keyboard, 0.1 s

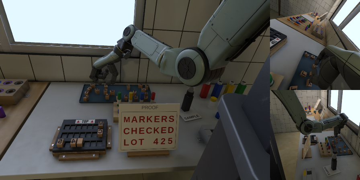R -115 405 666, 1 100 -7, -100 2 8, 6, tips 22 39 129, 24 74 131, 8 52 90, -13 49 80. Base. Camera 470, 4 54 84, 100 -8 0

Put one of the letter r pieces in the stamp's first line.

> d25 f5 s4 i1 e1
